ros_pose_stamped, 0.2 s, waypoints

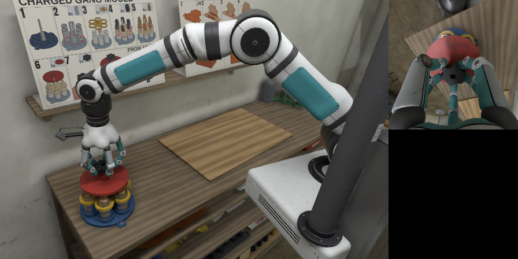R 408 550 169, -1 0 -100, 50 -87 -1, 43, tips 0 -32 147, 26 -7 146, 16 21 146, -17 26 147, -31 -10 147. Base. Camera -305 629 723, 76 -40 -52, -42 -90 7
pose: {position: {x: 0.4076, y: 0.5503, z: 0.1694}, orientation: {x: -0.966, y: -0.258, z: 0.004, w: 0.003}}
gripper: {position: 0.0434}
thumb: {thumb_x: 0.0000, thumb_y: -0.0318, thumb_z: 0.1472}
index: {index_x: 0.0262, index_y: -0.0066, index_z: 0.1462}
middle: {middle_x: 0.0161, middle_y: 0.0212, middle_z: 0.1458}
ring: {ring_x: -0.0169, ring_y: 0.0256, ring_z: 0.1472}
little: {little_x: -0.0315, little_y: -0.0095, little_z: 0.1475}
base: {forward: 0.0000, left: 0.0000, turn_left: 0.000}

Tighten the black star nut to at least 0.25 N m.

pose: {position: {x: 0.4079, y: 0.5506, z: 0.1693}, orientation: {x: -0.999, y: -0.037, z: 0.002, w: 0.001}}
gripper: {position: 0.0285}
thumb: {thumb_x: 0.0000, thumb_y: -0.0149, thumb_z: 0.1401}
index: {index_x: 0.0102, index_y: -0.0116, index_z: 0.1402}
middle: {middle_x: 0.0033, middle_y: 0.0131, middle_z: 0.1388}
ring: {ring_x: -0.0085, ring_y: 0.0055, ring_z: 0.1380}
little: {little_x: -0.0088, little_y: -0.0030, little_z: 0.1378}
base: {forward: -0.0001, left: -0.0001, turn_left: 0.000}
